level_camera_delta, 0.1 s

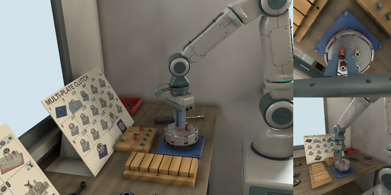R 94 479 975, 0 100 0, -50 0 86, 16. Base. Camera 1402, -2 35 94, 100 6 0

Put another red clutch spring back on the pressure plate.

R500505500500500500494 B500500500
